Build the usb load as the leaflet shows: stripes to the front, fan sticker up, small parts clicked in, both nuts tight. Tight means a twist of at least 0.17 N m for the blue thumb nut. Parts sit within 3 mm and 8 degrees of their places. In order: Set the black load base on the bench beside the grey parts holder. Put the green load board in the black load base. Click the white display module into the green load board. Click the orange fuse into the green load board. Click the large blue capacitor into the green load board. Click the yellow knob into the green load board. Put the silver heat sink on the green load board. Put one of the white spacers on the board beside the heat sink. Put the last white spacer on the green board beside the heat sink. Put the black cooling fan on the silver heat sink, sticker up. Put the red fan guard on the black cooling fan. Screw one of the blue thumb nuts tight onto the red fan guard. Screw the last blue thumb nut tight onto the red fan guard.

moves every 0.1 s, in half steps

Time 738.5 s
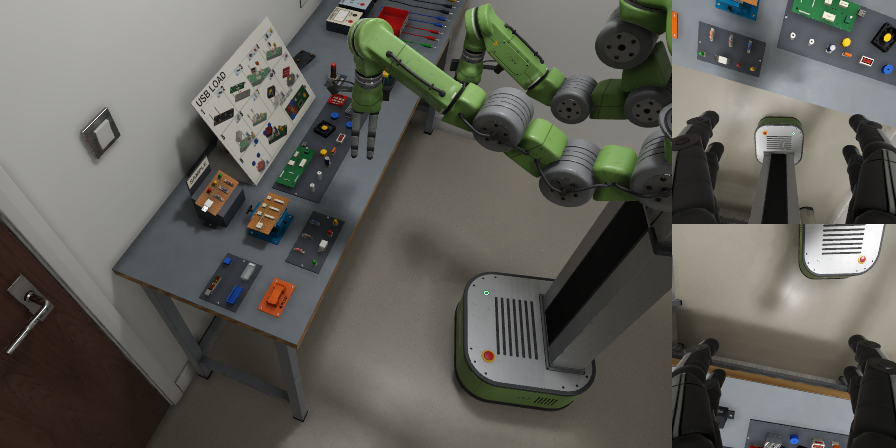C555 R592752543500600500486500401126t518426647i518574647m482574647r482426647e652717502 L518717475500600500514500599126t518574647i518426647m482426647r482574647e583673436

R502498497 L502498497
R502492497 L502492497
R501480498e497482501 L502478497e497480501
R503464499e497466501 L504464498e497466501
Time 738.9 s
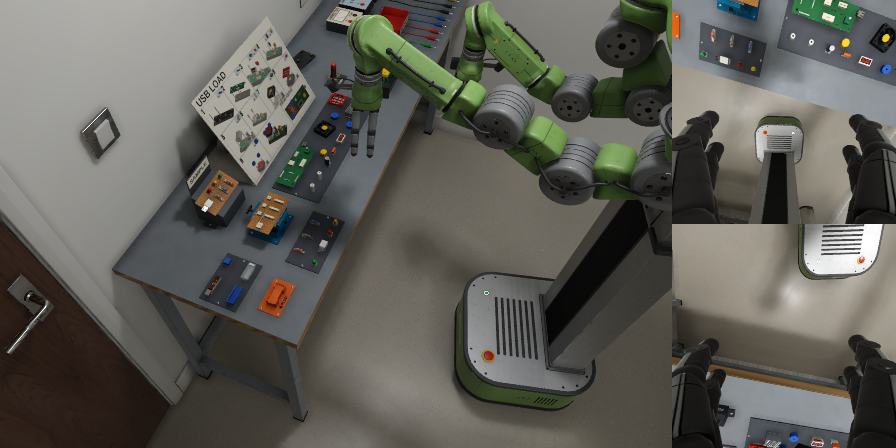C555 R592750543500600500486500401126t518426647i518574647m482574647r482426647e652716502 L518715475500600500514500599126t518574647i518426647m482426647r482574647e582672437

R503454499e497458501 L504456498e498458499
R504460498e497462501 L505462496e498462499
R502474497e500474500 L505474496e500474500
Re498488499 L502490497
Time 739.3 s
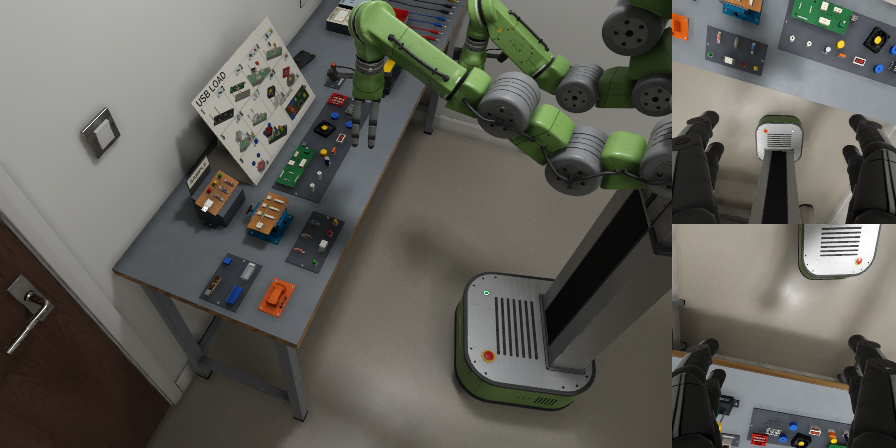C555 R592743543500600500486500401126t518426647i518574647m482574647r482426647e652708502 L518708475500600500514500599126t518574647i518426647m482426647r482574647e583664436

hold
hold
hold
hold
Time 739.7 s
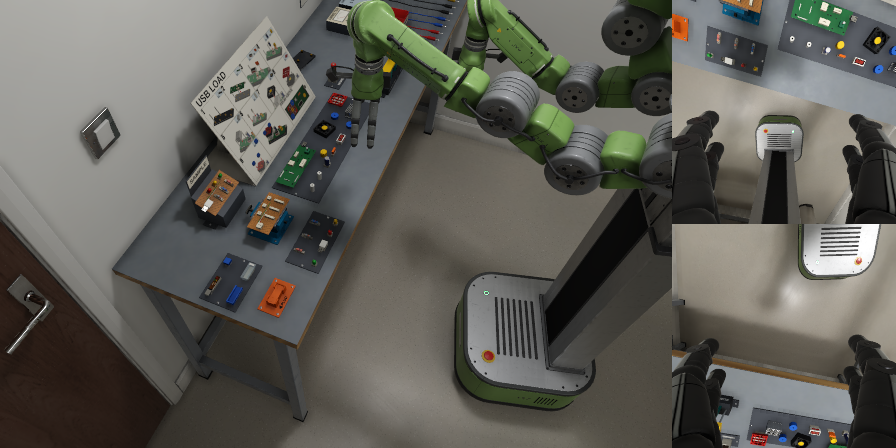C555 R592743543500600500486500401126t518426647i518574647m482574647r482426647e652708502 L518708475500600500514500599126t518574647i518426647m482426647r482574647e582664436

R492498486500490500500t500505500i500495500m500495500r500505500 L509504484500494500500t500494500i500506500m500506500r500494500
R479500472500478500500t500511500i500489500m500489500r500511500 L515512467500486500500t500489500i500511500m500511500r500489500
R461504452500460500500t500511500i500489500m500489500r500511500e493498500 L521522445500476500500t500489500i500512500m500512500r500488500e519548467
R449506437502448501500t500509499i500489499m500489499r500511499 L525530426500468500500t500491500i500511500m500511500r500489500
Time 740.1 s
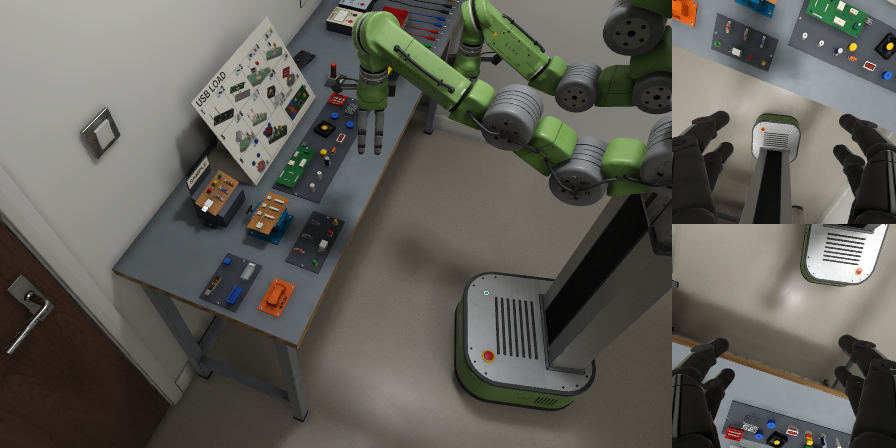C555 R586744536500600500506500400109t518437647i518562647m482562647r482438647e651708502 L520711467500600500502500600109t518563647i518438647m482438647r482562647e585669433

R440506428502440501500t500507500i500489500m500489500r500511500 L528536417500464500500t500493500i500511500m500511500r500489500
R439506427500440500500t500505500i500489500m500489500r500511500 L529534415500462500500t500495500i500511500m500511500r500489500
R438508429499440502500t500506500i500488500m500488500r500512500 L531536416500462500500t500495500i500511500m500511500r500489500
R438508429499438502500t500507500i500490500m500490500r500510500 L531536419499462497500t500494500i500511500m500511500r500489500
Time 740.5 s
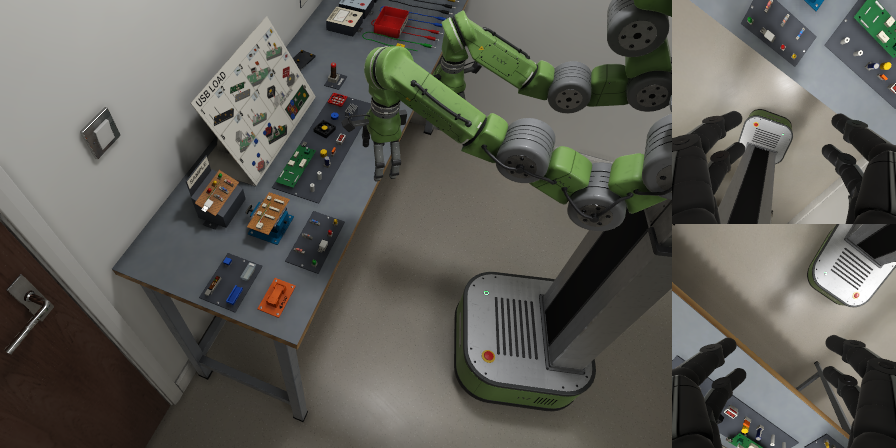C555 R573746522501600501546500411087t518445647i518549647m482549647r482451647e645707501 L526719451499600501476499597088t518555647i518451647m482451647r482549647e593680423

R439508430499438502500t500508500i500496500m500496500r500504500 L530538418499462497500t500492500i500504500m500504500r500496500e539526453
R444508430499438502500t500508500i500497500m500497500r500503500e455506490 L530536418498462499500t500491500i500505500m500505500r500495500e522506474
R463508429499432502500t500501501i500493500m500493500r500507500 L531536416498462499500t500491500
R490510434499426502500t500516499i500469495m500469495r500531495 L531538416500462500500t500499500i500509499m500509499r500491499
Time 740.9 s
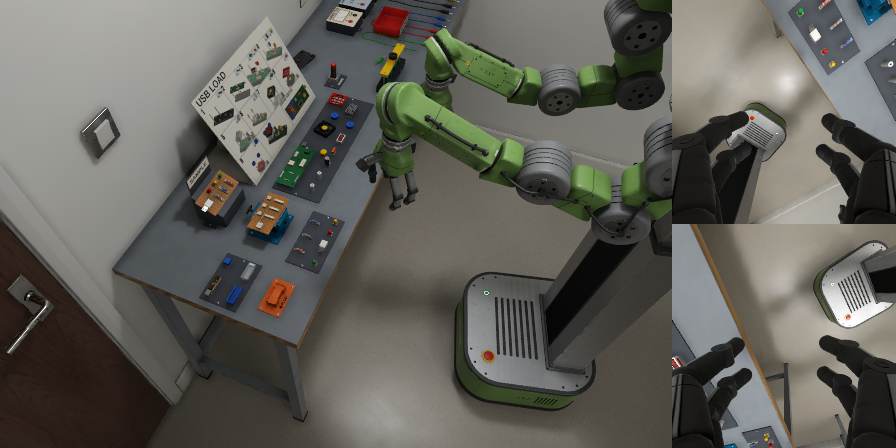C555 R563748508501600501582500442073t518452647i518541647m482541647r482458647e637708499 L531727434500600500451500587072t518544647i518457647m482457647r482543647e601686413

R531508447499426502500t500502500i500500499m500500499r500500499 L531536416500464500500t500484498i500531494m500531494r500469494
R563510460499432502500t500501499i500508500m500508500r500492500 L531536419498464499500t500499500i500499500m500499500r500501500
R566506474499448502500 L533534420498462499500t500499500i500492501m500492501r500508501
R550504485500466500500 L532534421498462499500t500505500
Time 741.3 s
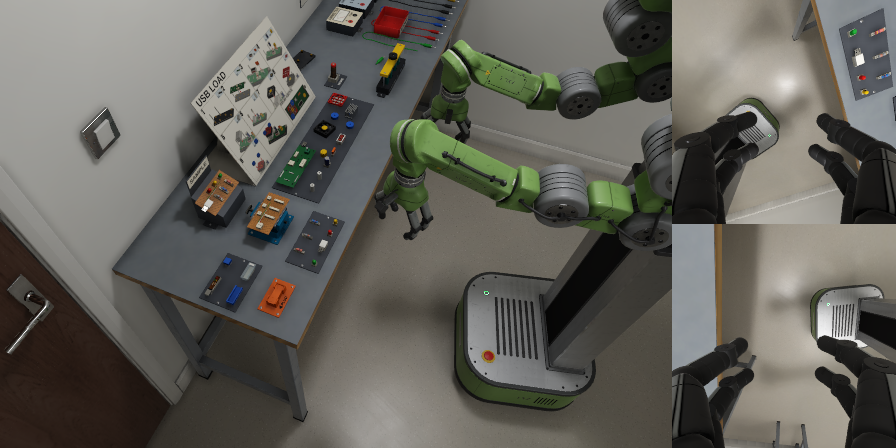C555 R574750500499600501598501482070t518456646i518542646m482542646r482457646e647708497 L538734417499600500430499571063t518541647i518462647m482462647r482538647e609694406

R526502495498484499500 L529538419498464499500
L526538420500464500500
L526538420500462500500
L529536419498462499500
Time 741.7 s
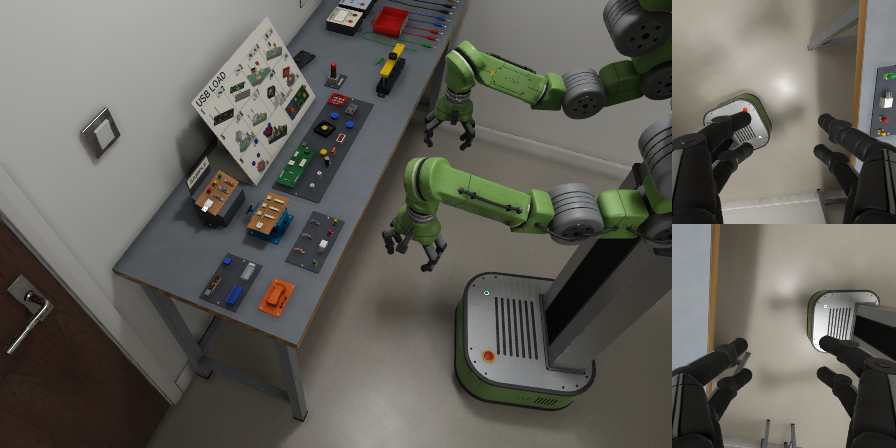C555 R575750500500600500599500486072t518456646i518544646m482544646r482456646e650708497 L543742401499600501414499550067t518542646i518459647m482459647r482541647e616701400

L531536419498464499500
L533534420500464500500
L532536421500462500500
L528534424498464499500
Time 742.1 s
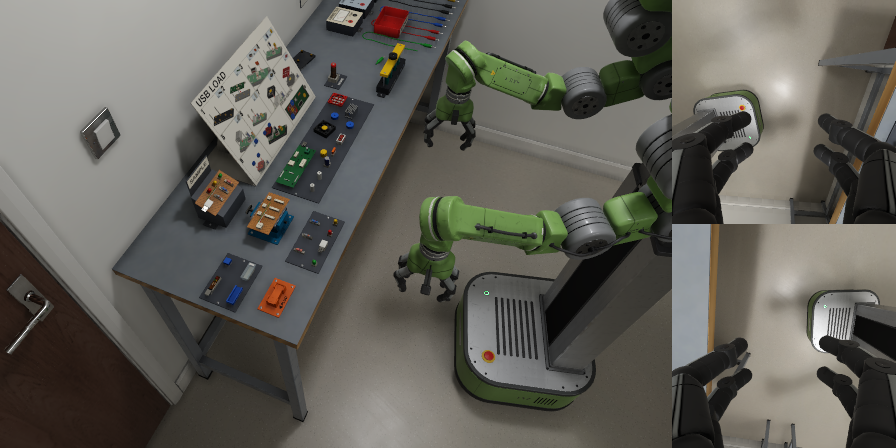C555 R575750500500600500599500486072t518456646i518544646m482544646r482456646e650708497 L549749384499600501403499526067t518542646i518459647m482459647r482541647e622707395

L521528440498472499500
L514518460498482499500
L508508479498490499500
Re493524500 Le499514497
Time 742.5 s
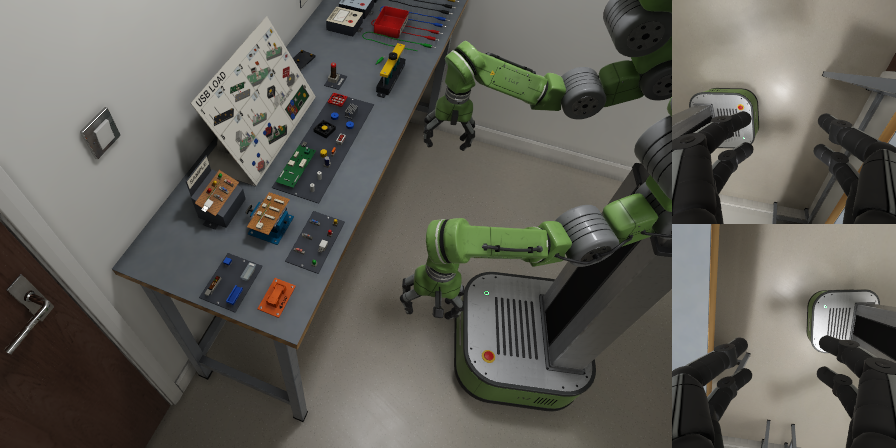C555 R575750500500600500599500486072t518456646i518544646m482544646r482456646e650708497 L551753377500600500401500514067t518542646i518459647m482459647r482541647e624710393

hold
hold
hold
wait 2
L503498502
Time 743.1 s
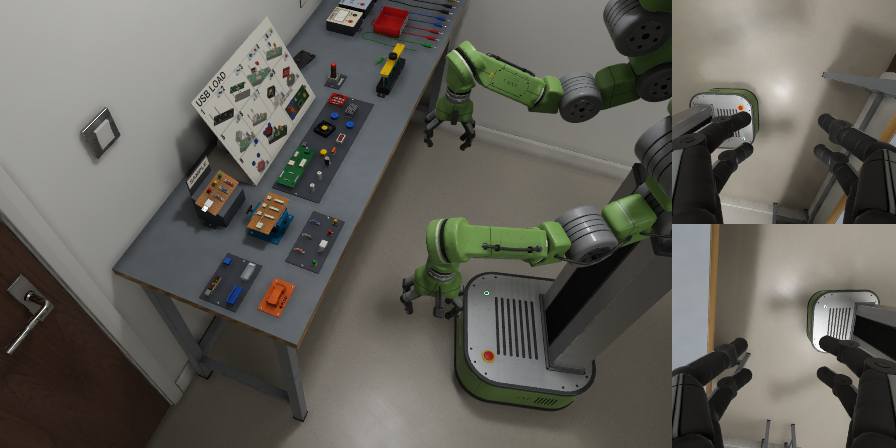C555 R575750500500600500599500486072t518456646i518544646m482544646r482456646e649711497 L551753377500600500401500514067t518542646i518459647m482459647r482541647e624711393

R504498500
L504498500
hold
hold
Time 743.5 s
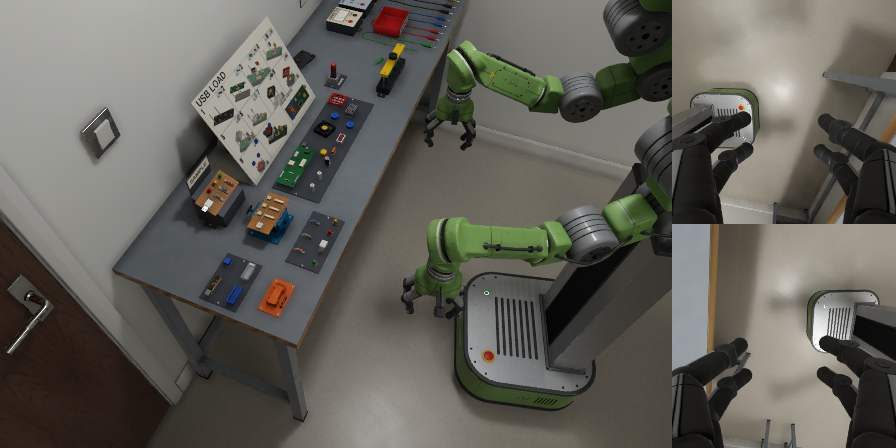C555 R576750500500600500599500486072t518456646i518544646m482544646r482456646e649711497 L552753377500600500401500514067t518542646i518459647m482459647r482541647e624711393

hold
B502499499
B506497498
B513494496
B520491493
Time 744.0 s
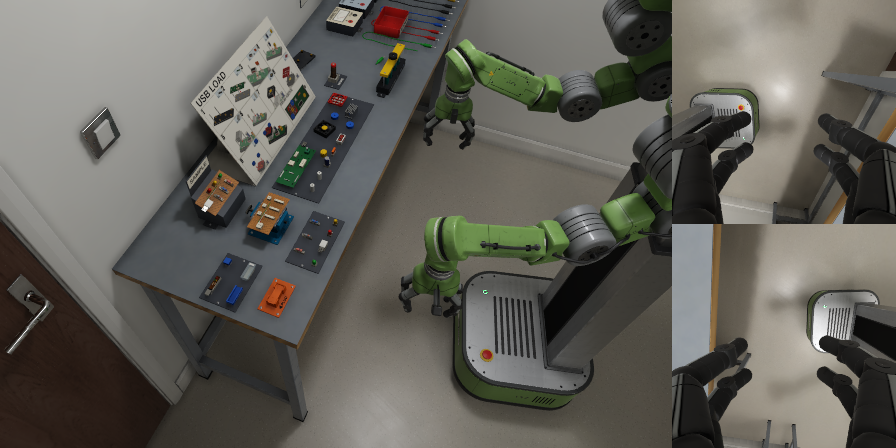C555 R575750501500600500599500485072t518456646i518544646m482544646r482456646e647711498 L550753378500600500401500515067t518542646i518459647m482459647r482541647e621711395

B528487491
L494500506500500500500 B534483488
B540480487
B545478484
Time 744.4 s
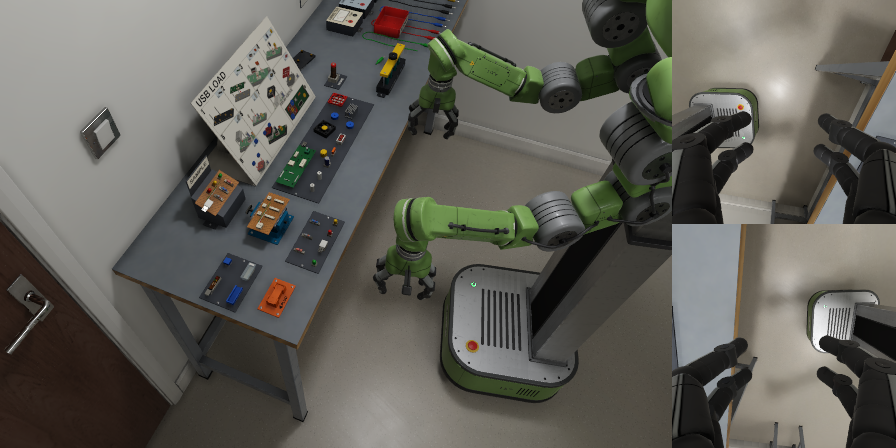C555 R564750513500600500598500482072t518456646i518544646m482544646r482456646e637711507 L535753391500600500402500518067t518542646i518459647m482459647r482541647e608711405

B550476483
L502500501 B554474482
B558473481
B560471480
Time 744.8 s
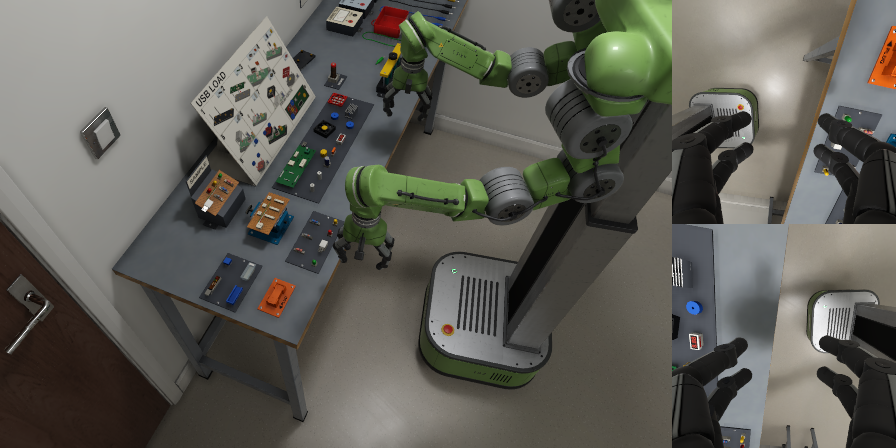C555 R548750532500600500597500477072t518456646i518544646m482544646r482456646e620711522 L513753411500600500403500523067t518542646i518459647m482459647r482541647e586711422

B562470479
B562469479
B562470478
B561470479
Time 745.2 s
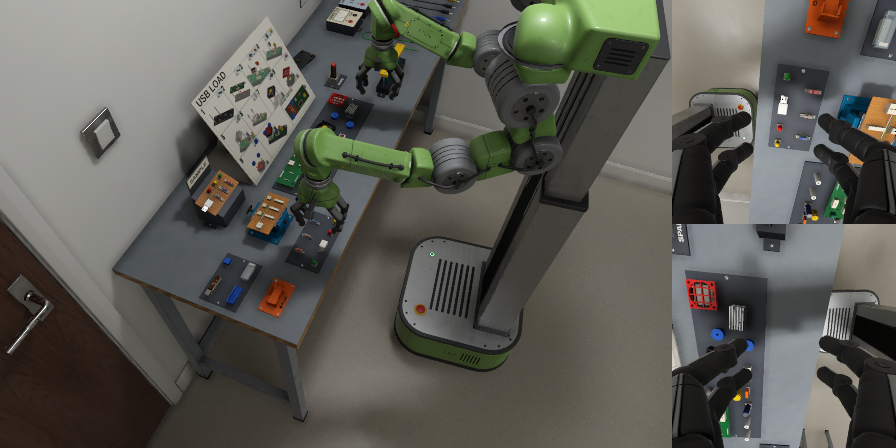C555 R529750556500600500596500471072t518456646i518544646m482544646r482456646e602711542 L487753438500600500404500529067t518542646i518459647m482459647r482541647e562711443

B560471480
B557472481
B554474481
B550476483
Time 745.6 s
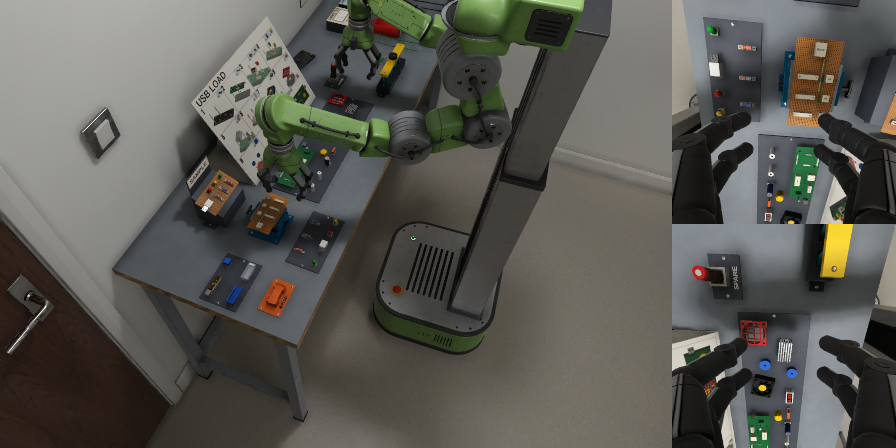C555 R514750579500600500594500466072t518456646i518544646m482544646r482456646e586711560 L466753463500600500406500534067t518542646i518459647m482459647r482541647e540711464

B545479485
B539481487
B533484488
B527487490
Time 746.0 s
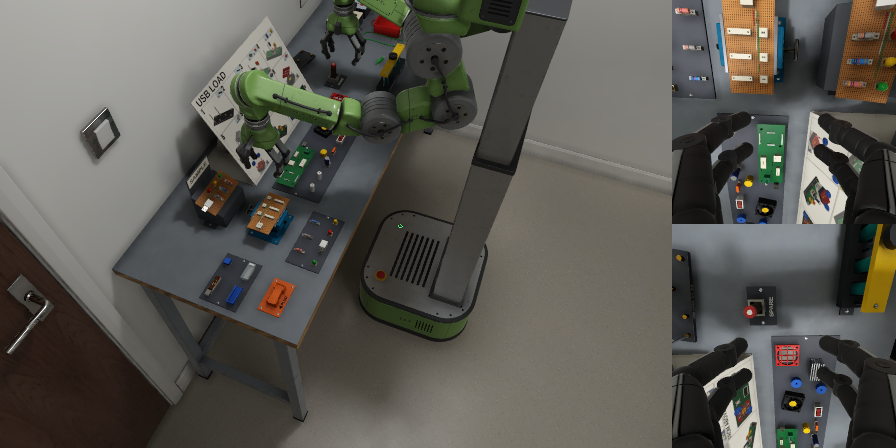C555 R504750595500600500593500462072t518456646i518544646m482544646r482456646e576710574 L451753482500600500407500538067t518542646i518459647m482459647r482541647e526711480

B520491493
B513494496
hold
hold
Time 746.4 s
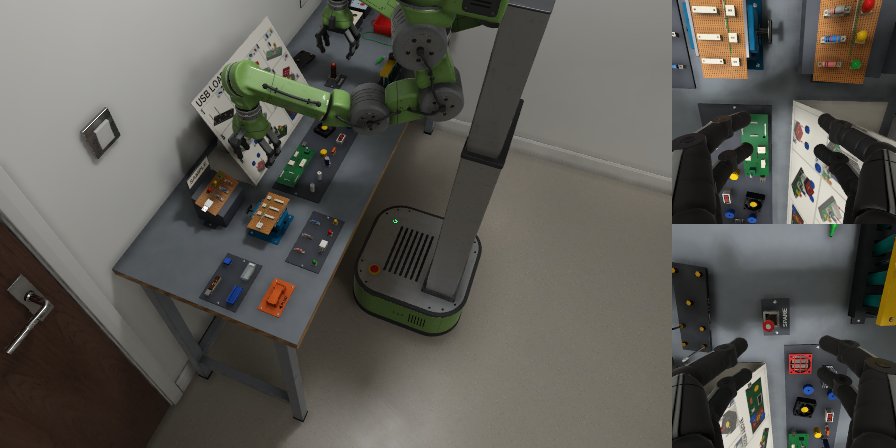C555 R501750601500600500592500461072t518456646i518544646m482544646r482456646e572710579 L446753489500600500408500539067t518542646i518459647m482459647r482541647e521711486

hold
hold
hold
hold
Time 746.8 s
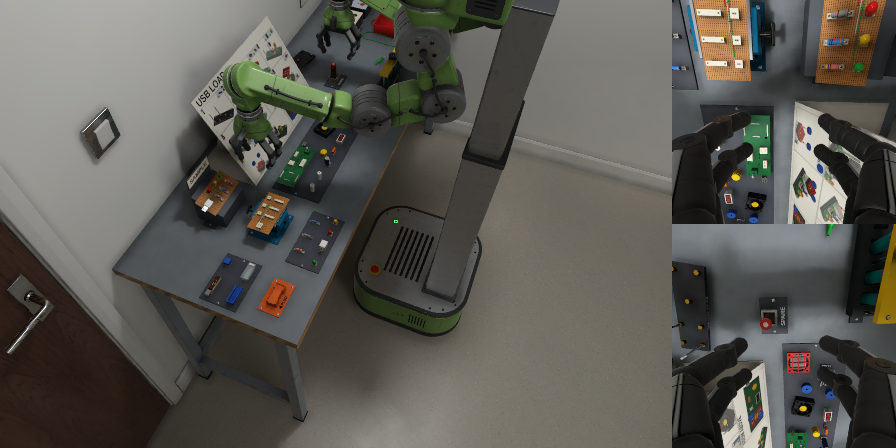C555 R502750600500600500592500461072t518456646i518544646m482544646r482456646e572711579 L447752488500600500408500539067t518542646i518459647m482459647r482541647e521711485

hold
hold
hold
hold
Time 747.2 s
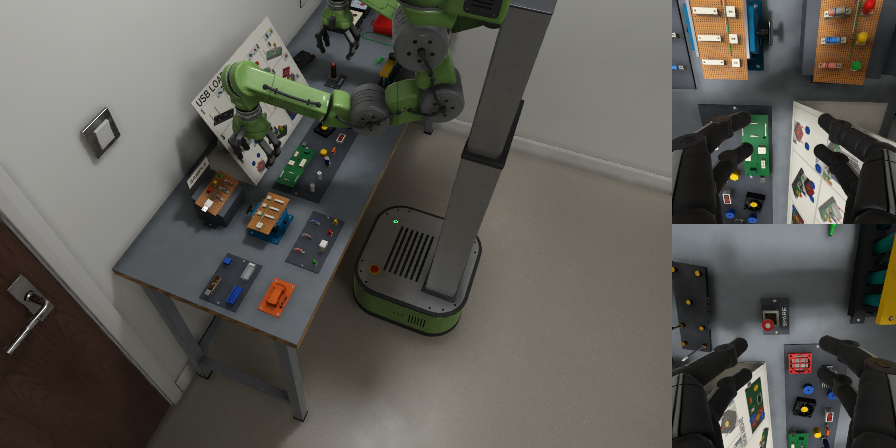C555 R501750601500600500592500461072t518456646i518544646m482544646r482456646e572711579 L446753488500600500408500539067t518542646i518459647m482459647r482541647e521711485

R492502509500502500500
R475508523500506500500
R451514543500510500500
R433520558500514500500
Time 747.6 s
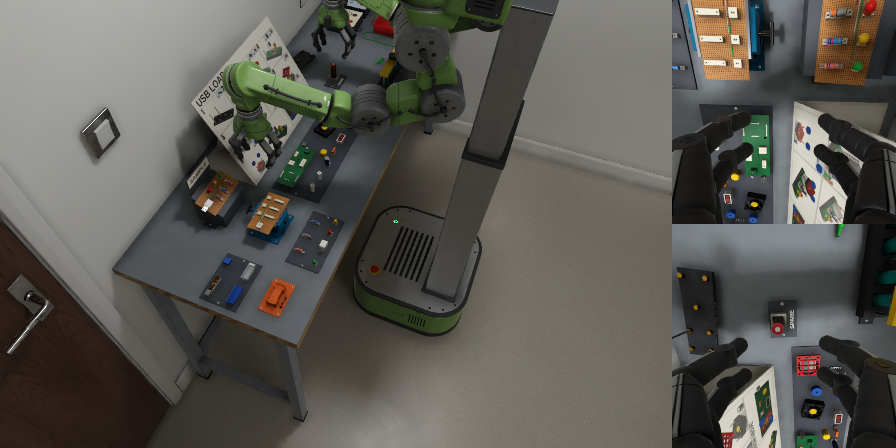C555 R496752605500600500591500458072t518456646i518544646m482544646r482456646e566711581 L447753488500600500408500539067t518542646i518459647m482459647r482541647e521711485

R423526568500518500500
R421532567502518501500
R427536561502514504500
R433540551
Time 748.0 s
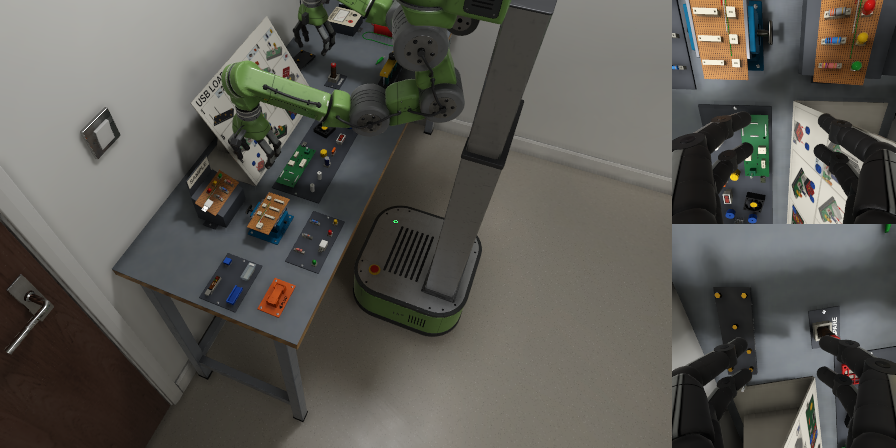C555 R480758619501600500585499448072t518456646i518544646m482544646r482456646e549713590 L446753488500600500408500539067t518542646i518459647m482459647r482541647e521711485

R439546545
R443550538
R455542529
R469530521
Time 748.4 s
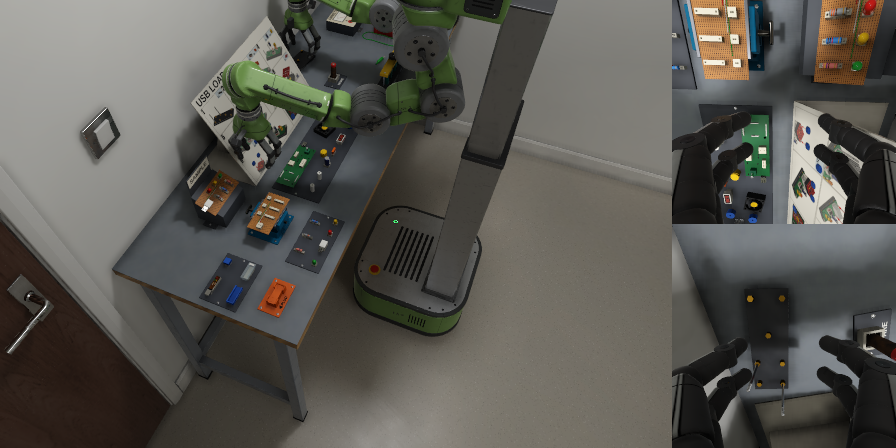C555 R469767626501600500585499447072t518456646i518544646m482544646r482456646e538713595 L447753488500600500408500539067t518542646i518459647m482459647r482541647e521711485

R487516511
hold
hold
hold
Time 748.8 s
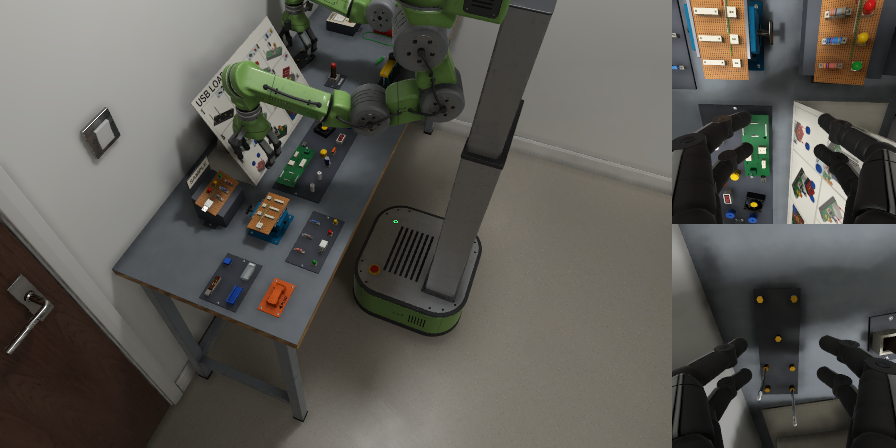C555 R466770628500600500585500447072t518456646i518544646m482544646r482456646e537713596 L447753488500600500408500539067t518542646i518459647m482459647r482541647e521711485

R497510498500502500500
R492522498
R488536497
R488544497500502500500
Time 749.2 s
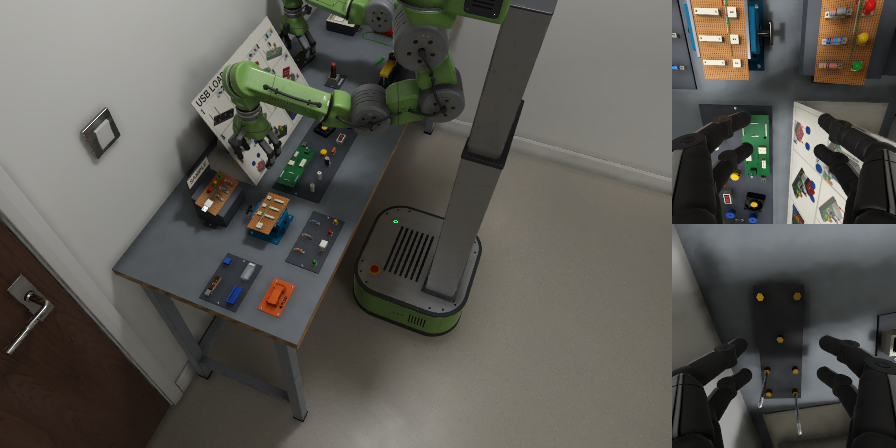C555 R465773628500600500584500446072t518456646i518544646m482544646r482456646e536714596 L447753488500600500408500539067t518542646i518459647m482459647r482541647e521711485

R493540496
R498530496
R501524498
R503520499
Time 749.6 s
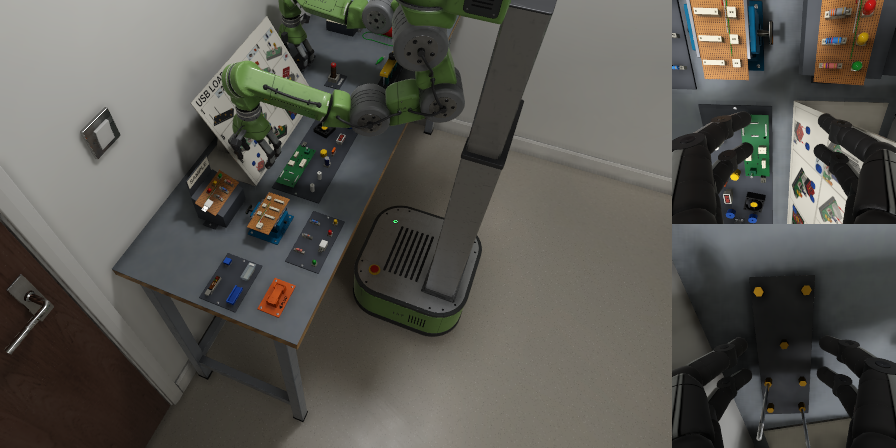C555 R463781627500600500584500445072t518456646i518544646m482544646r482456646e534715597 L447753488500600500408500539067t518542646i518459647m482459647r482541647e521711485

R503512499
hold
hold
Rt500503500i500497500m500497500r500503500
Rt500505500i500495500m500495500r500505500
